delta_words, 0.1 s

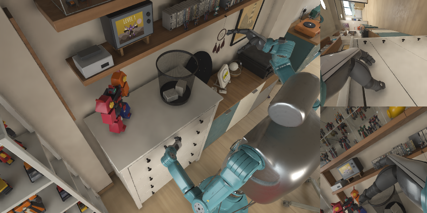R 340 560 813, -96 17 -22, -26 -26 93, 96, tips 15 -12 123, 21 106 124, 4 106 125. L 54 1182 610, -37 70 62, -84 4 -55, 71, tips 15 -4 124, 21 -90 126, 4 -90 126. Camera 2181, -1 79 61, 100 1 0

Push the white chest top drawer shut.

R right 0 L left 3 away 4 tipaway 0 close 1t498499500i500500500m499500500
